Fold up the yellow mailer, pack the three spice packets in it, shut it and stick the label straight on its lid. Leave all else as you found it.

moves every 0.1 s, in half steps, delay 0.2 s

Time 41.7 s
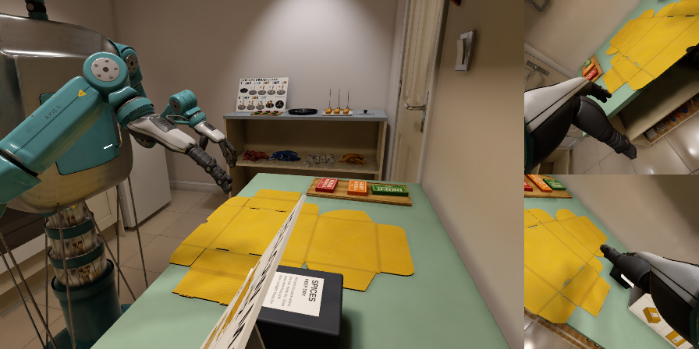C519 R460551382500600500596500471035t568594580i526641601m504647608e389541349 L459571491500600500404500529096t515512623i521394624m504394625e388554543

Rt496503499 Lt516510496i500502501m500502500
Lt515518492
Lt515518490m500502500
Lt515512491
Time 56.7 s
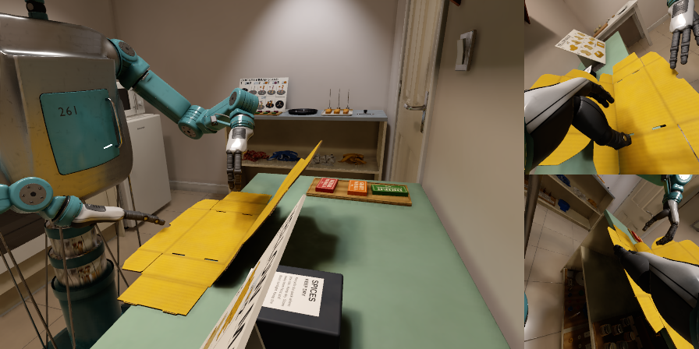C519 R411597408515598510580482557030t555604575i527644597m504653603e339539335 L480569436496600495503505600070t515496624i521411625m504411625e440541517

R492538490492494510500m500499500 L489578449
R498526492495498507500 L492560473
Rm500500499 L496526491500500500500
Rm500501499
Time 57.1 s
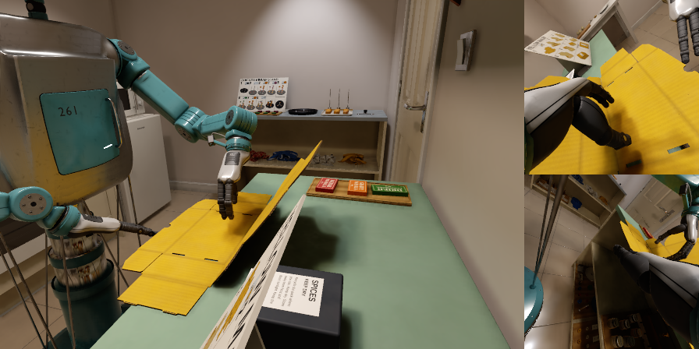C519 R408604405508600506578490562030t555604575i527644597m504653603e341538334 L477582422500600500513500599070t515496624i521411625m504411625e441541502

R500500500
L500502502
hold
hold
Re483512514
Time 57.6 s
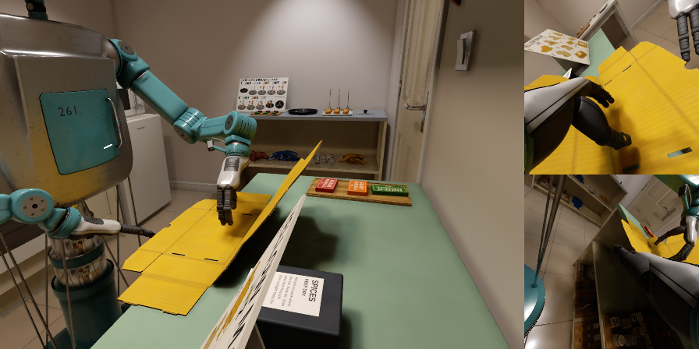C519 R408605405507600506578491562030t555604575i527644597m504654602e341538334 L477583422500600500513500599070t515496624i521411625m504411625e441542501

Re464522531
Re454528541
Re453528547
R500502500498500500500e454530553
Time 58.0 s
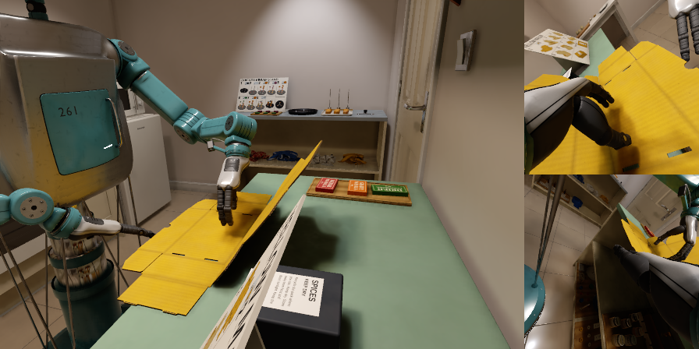C519 R408605405507600506578491562030t555604575i527644597m504654602e338540337 L477584422500600500513500599070t515496624i521411625m504411625e441542501

Re456528559
Re456528567
Re457528575
R500500500e461528582
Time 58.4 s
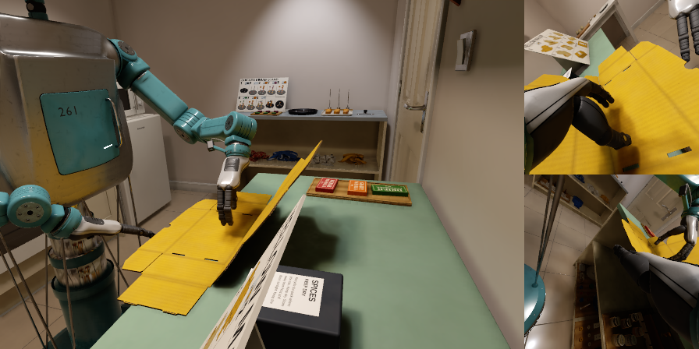C519 R408605405507600506578491562030t555604575i527644597m504654602e328546347 L477584422500600500513500599070t515496624i521411625m504411625e441542501

Re467526589
Re475520579
hold
hold
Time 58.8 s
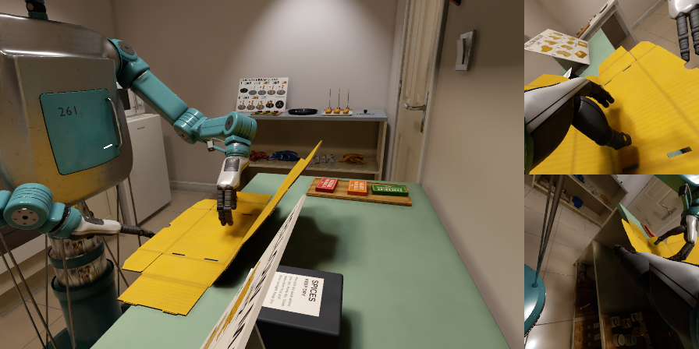C519 R408605405507600506578491562030t555604575i527644597m504654602e320552364 L477584422500600500513500599070t515496624i521411625m504411625e440542501

hold
hold
R514500497 L496518499
R525498492 L489536496
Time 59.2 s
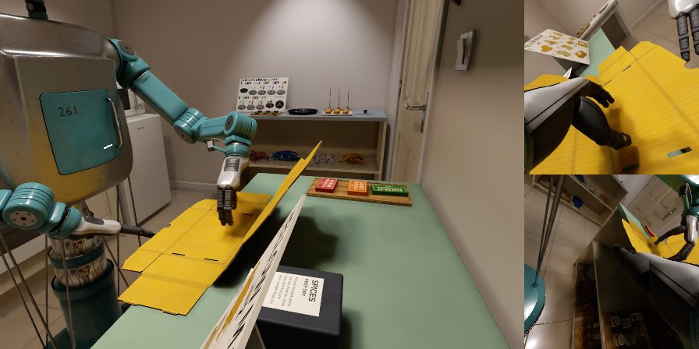C519 R408605405507600505578491562030t555604575i527644597m504654602e318553369 L477584422500600500513500599070t515496624i521411625m504411625e440542501

R531498491 L487546495
R529492493 L489542496
R522456497493504508500e532518515 L492526500
R520416500487510517500 L495524503i500499500m500498500
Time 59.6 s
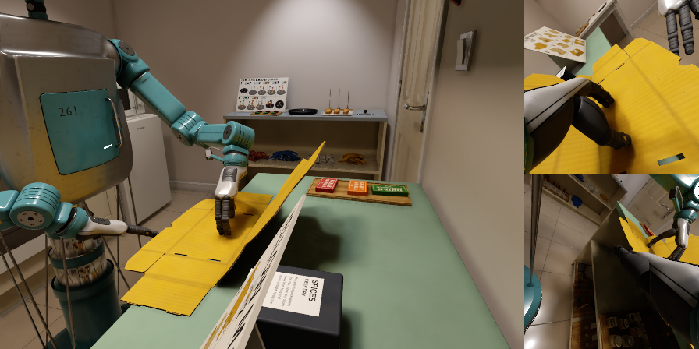C519 R413605404507600505578492562030t555604575i527644597m506653602e322555369 L475590421500600500513500599069t515496624i521412625m504412625e439544501

R533400499484516522500m496503497 Lm500497501
R551404497483518526500m495504496 Lt501498501i501497501
R568424493482518529500m495506493
R578446491480518531500m494506493e668504501 Lm500496501
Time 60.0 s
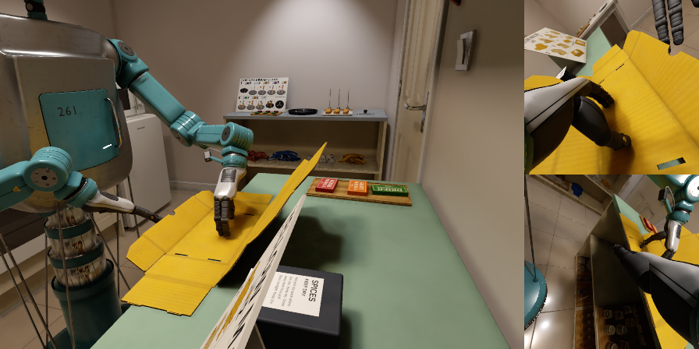C519 R417589404494600496582507557028t555604575i527644597m508650606e333560372 L475590420501600499513501599070t514497624i520412625m504412625e438545500

R570472493484516528500m494505493e642486485 Li502496500
R557490491488514521500m493504495e602480481
R536498494492510512500m492505494e555486490 Lt501498500
R513502493498504502500m491505494 Li502496499
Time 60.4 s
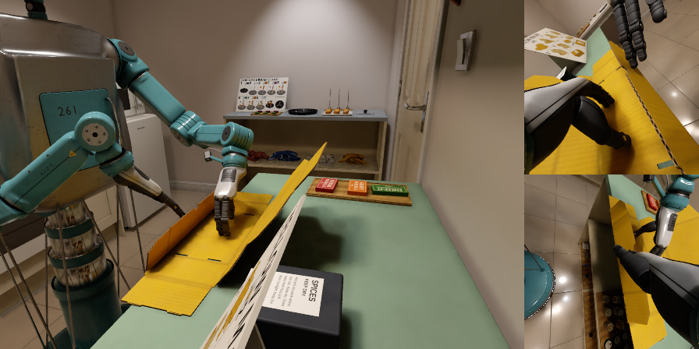C519 R429579402473595485583530547029t555604575i527644597m508651604e364561372 L475590420501600499513501599070t515496625i521412626m504411625e438544500

R479510488511490483500m491505493 Li501496499m500497501
R450520478522474469500 Li501497499
R441528466529464463500 Lt501497500i499501500m500496501
R449532456531464462500m498502497
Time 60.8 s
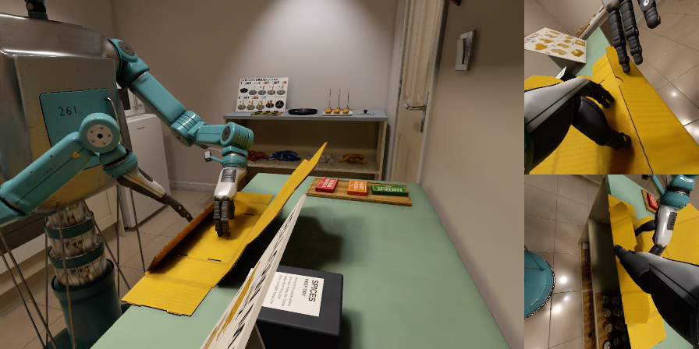C519 R429581401478597487582525552031t555604575i527644597m502656599e366560369 L475590420501600499513501599072t515497624i522409625m504412625e438544500

R454526443534478468500m498502498 Lt502496501i499502501
R454512430536494480500m500501500e385446454 Lm500495502
R450488421534516497500m504496506 Li500502500
R446470416534534513500m505495507
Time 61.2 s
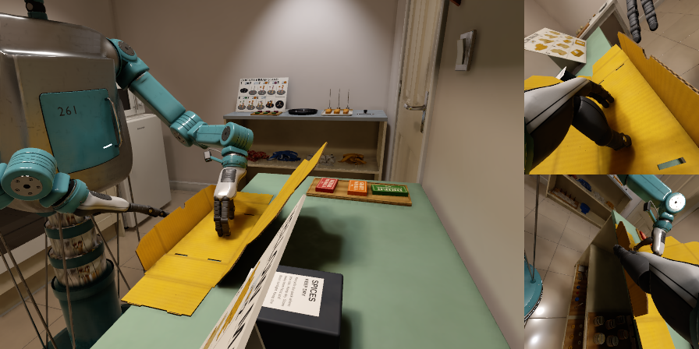C519 R418586392504600509571491570033t555604575i527644597m499659595e336554355 L475590420501600499513501599072t515497624i521409625m504412625e438544500

R446460414533542521500m504496504 Lt501496500i500501500m500499501
R451460419531540522500e442462497 Lt501492500i500503500m500501500
R470474449520524514500m501500500 Lt501491500m500502500
Rm501499500 Lt501492500m500501500
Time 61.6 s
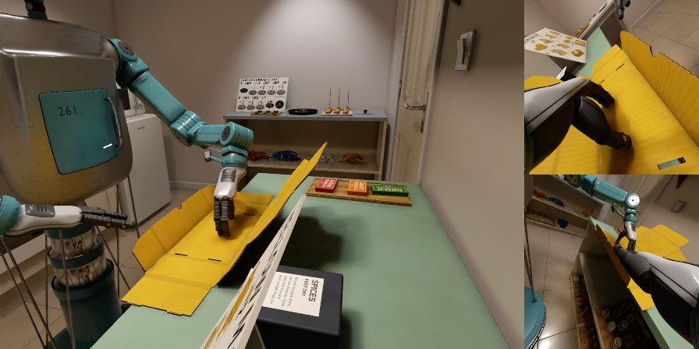C519 R407579375502595532586482548029t555604575i527644597m504651605e318543350 L475590420501600499513501599071t515497624i521411625m504412625e438544500

R502500498501502504500 Lt501493500i500502500
R502500500m500499500 Lt501495500i500501500m500500501
Rm500505493
Rt501500500m500506494 Lt501496501m500499501
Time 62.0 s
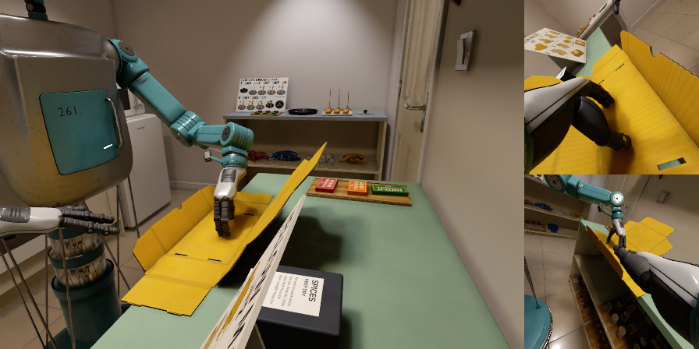C519 R404577371500593538590484540027t555604575i527644597m505647609e314540350 L475590420501600499513501599071t515497624i521411625m504412625e438545500

Rt511493504i499495505m500505495
Rt523468520i497485515m500490508
Rt513438538i495476520m500474517
Rt479416544i495470520m500461517
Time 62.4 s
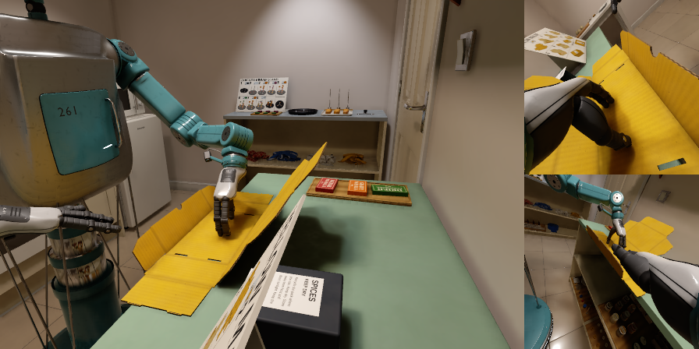C519 R404576371500593538590484540032t562599577i527640600m505651605e314540350 L475590420501600499513501599071t514497624i521412625m504412625e438545500

Rt441415529
Rt451446511i499487506m499486502
Rt468472498m499493500
Rt487489497m500496500
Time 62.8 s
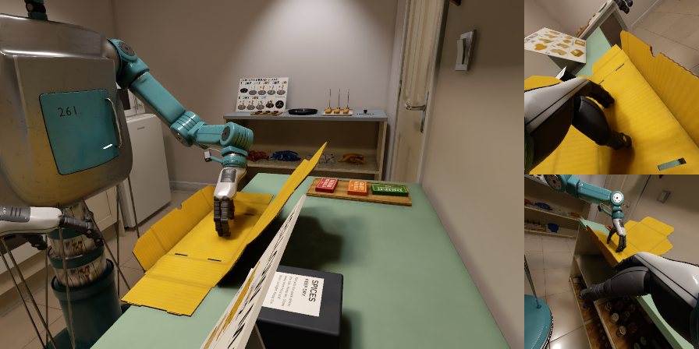C519 R404576371500593538590484540091t536505626i521609623m505611625e314540350 L475590420501600499513501599071t514497624i521412625m504412625e438545500

hold
hold
hold
R537500492513520503500
R570500484528540508500 Lt501497500
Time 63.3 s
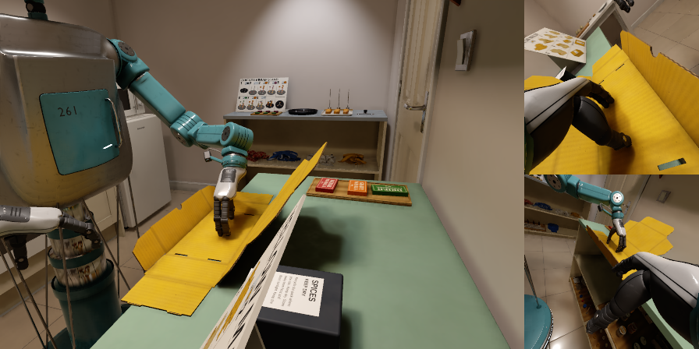C519 R404576371500593538590484540096t515487623i521606624m504607625e314540350 L475590420501600499513501599071t514497624i521412625m504412625e438545500

R584502481535550511500
R580504482533550511500 Li500500501
R576504481533550509500
R574506482533550509500
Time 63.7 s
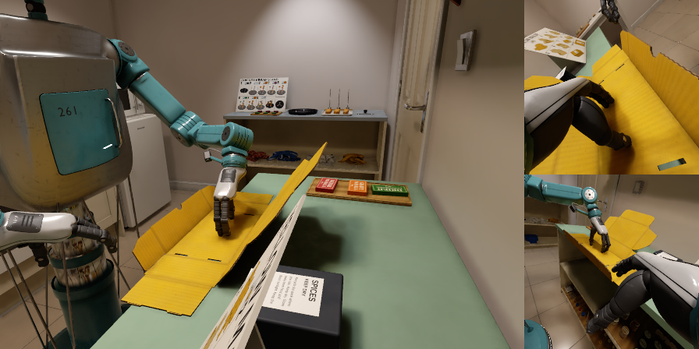C519 R416576369506585552598484515096t515487623i521606624m504607625e320545351 L475590420501600499513501599071t514498624i521412625m504412625e438545500

R572508484533552509500e540538542
R569516489531548510500e539538549
R557538500522536507500
R544558515513524505500
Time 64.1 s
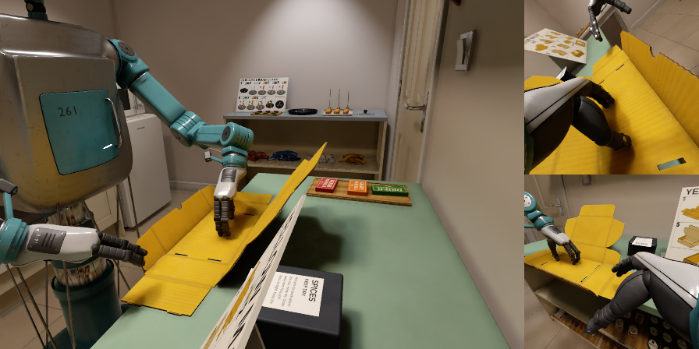C519 R432577366522572566597492476096t515487623i521606624m504607625e329553357 L475590420500600499513501599071t515497624i521412626m504412625e438545500

R532548532507512503500
R524528544502504500500
R522512542
R526506535
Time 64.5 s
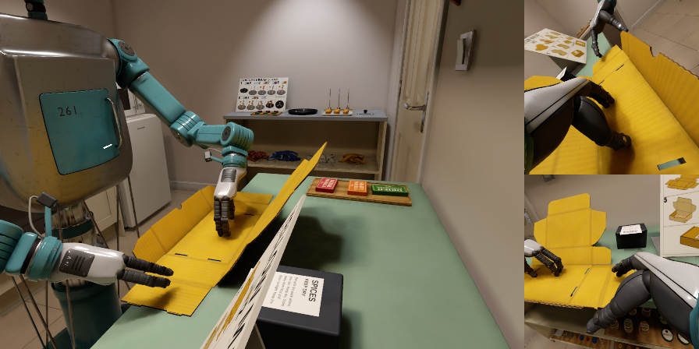C519 R442585369532564570591501458096t515487623i521606624m504607625e336559366 L475590420500600499513501599071t514497624i521412626m504412625e438545500

R546496521
R564490510
R567492516t500501500
R556498533
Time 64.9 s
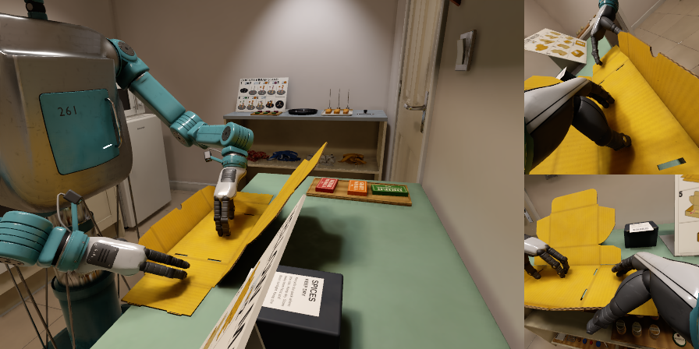C519 R448586376533564570591500458096t515487623i521606624m504607625e341561370 L475590420500600499513501599071t514497624i521412626m504412625e438545500

R541504544
R526508541t502502501e516502509
R503504487e495492470
R487498423500500500500
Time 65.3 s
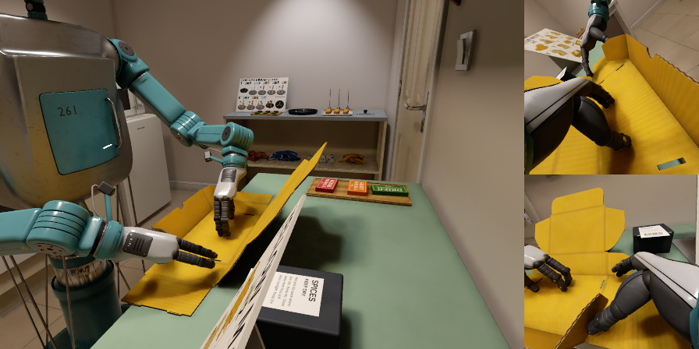C519 R460585382532564570591500458096t514487622i521606624m504607625e352562373 L475590420500600499513501599071t514497624i521412626m504412625e438545500

R499500385508492498500
R523504382513482495500
R551510409513482495500t500499500
R563514453511486495500
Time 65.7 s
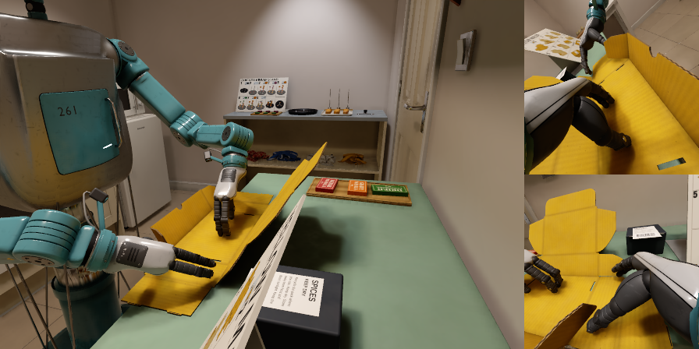C519 R460585371531563572592501460096t516488623i521606624m504607625e352559362 L475590420501600499513501599071t514497624i521412626m504412625e438544500

R550512503505492497500
R528510535
R511506549
R499502549498498502500
